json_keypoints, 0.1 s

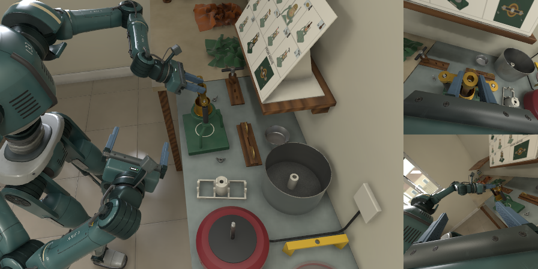R 455 -146 404, -8 98 -16, 90 0 -43, 110. L 548 200 262, 79 22 -57, 26 -96 0, 34. Base. Camera 676 -550 965, -11 61 -79, 99 11 -6
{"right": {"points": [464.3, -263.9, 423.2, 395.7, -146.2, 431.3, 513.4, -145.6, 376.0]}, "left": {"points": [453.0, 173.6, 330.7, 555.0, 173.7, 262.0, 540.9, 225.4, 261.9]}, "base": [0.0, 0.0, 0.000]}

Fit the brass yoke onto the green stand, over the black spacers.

{"right": {"points": [464.1, -264.0, 423.2, 395.5, -146.3, 431.3, 513.2, -145.7, 376.0]}, "left": {"points": [453.0, 173.9, 320.0, 550.8, 190.0, 251.5, 545.4, 209.6, 251.5]}}
